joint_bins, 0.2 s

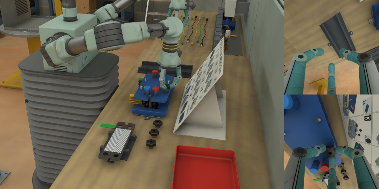R joints 117 31 -111 92 -100 104 -107, 516 -175 107, -2 -4 -100, 65 -76 2, 27, tips 0 -24 144, 13 12 145, -18 13 146. L joints 127 41 -103 86 -110 130 -92, 493 264 237, 0 0 -100, 0 -100 0, 44, tips 0 30 147, 26 -15 146, -26 -15 146. Torso joints 248. Base. Camera 683 -1396 692, -19 87 -46, 97 22 1

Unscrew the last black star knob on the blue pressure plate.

129 128 127 128 129 127 101 22 128 128 128 129 127 128 128 127 127 128 128 128 128 128 128 128 79 128 128 128 128 128 128 128 128 128 128 128 128 128
